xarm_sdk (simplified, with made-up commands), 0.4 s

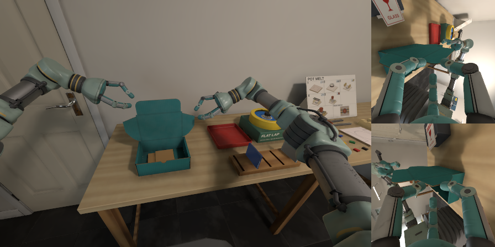R 653 -177 192, 6 88 -47, -50 -38 -78, 35, tips 0 -26 147, 22 13 147, -22 13 147. L 655 119 269, 8 -86 -50, 50 -40 77, 35, tips 0 26 147, 22 -13 147, -22 -13 147. Camera 117 -15 481, 84 -15 -52, -18 -98 0
right.set_servo_cartesian([652.6, -176.5, 191.9, -121.0, 24.5, -18.2])
right.set_gripper_position(212)
right.move_thumb(0.0, -25.7, 146.7)
right.move_index(22.1, 12.8, 146.7)
right.move_middle(-22.3, 12.9, 147.0)
left.set_servo_cartesian([655.5, 119.2, 269.3, 123.0, 23.6, 20.1])
left.set_gripper_position(208)
left.move_thumb(0.0, 25.6, 146.8)
left.move_index(22.1, -12.5, 146.5)
left.move_middle(-21.7, -12.7, 146.5)

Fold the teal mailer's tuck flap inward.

right.set_servo_cartesian([655.7, -171.8, 187.8, -121.1, 24.2, -18.4])
right.set_gripper_position(211)
right.move_thumb(0.0, -26.2, 147.1)
right.move_index(22.0, 12.6, 146.7)
right.move_middle(-22.3, 12.8, 147.0)
left.set_servo_cartesian([654.0, 118.7, 270.5, 122.9, 23.6, 20.1])
left.set_gripper_position(210)
left.move_thumb(0.0, 25.7, 146.9)
left.move_index(22.3, -12.7, 146.6)
left.move_middle(-22.0, -12.9, 146.7)
